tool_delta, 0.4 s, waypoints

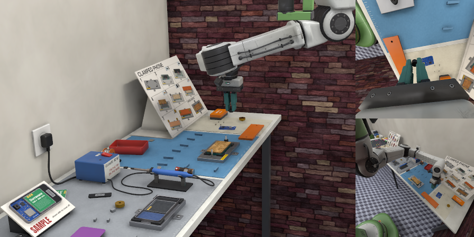R 187 514 1968, 4 99 10, -92 0 39, 14. Base. Camera 1448, -1 27 96, 100 4 0

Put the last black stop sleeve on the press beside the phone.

R652488484500500500486 B500500500
